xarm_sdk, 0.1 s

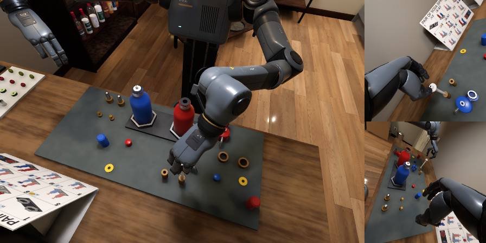R 532 -381 307, 0 0 -100, 51 86 0, 54, tips 17 11 124, 27 82 125, 6 82 125, -13 41 66. L 719 115 225, 0 0 -100, -87 49 0, 23, tips 17 -27 123, 25 -67 125, 6 -67 125, -13 -40 67. Base. Camera 910 147 704, -54 -13 -83, -28 96 4
right.set_servo_cartesian([531.9, -381.4, 307.4, -179.9, 0.1, 149.6])
right.set_gripper_position(481)
right.move_thumb(16.7, 11.2, 123.7)
right.move_index(26.8, 82.1, 124.6)
right.move_middle(5.6, 81.8, 124.6)
right.move_ring(-13.2, 40.7, 66.3)
left.set_servo_cartesian([719.5, 115.3, 224.7, -179.9, 0.2, -119.4])
left.set_gripper_position(202)
left.move_thumb(16.7, -27.4, 123.4)
left.move_index(25.3, -66.7, 124.6)
left.move_middle(5.6, -66.7, 124.7)
left.move_ring(-13.1, -40.3, 66.5)
base.move(0.0, 0.0, 0.0)

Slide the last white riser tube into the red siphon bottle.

right.set_servo_cartesian([531.9, -381.3, 307.4, -179.9, 0.1, 149.6])
right.set_gripper_position(483)
right.move_thumb(16.8, 10.9, 123.6)
right.move_index(26.8, 82.8, 124.6)
right.move_ring(-13.3, 40.6, 66.4)
left.set_servo_cartesian([719.7, 115.2, 207.5, -179.9, 0.2, -119.4])
left.move_thumb(16.7, -27.3, 123.4)
left.move_index(25.4, -66.9, 124.6)
left.move_middle(5.6, -67.0, 124.7)
left.move_ring(-13.3, -40.2, 66.2)
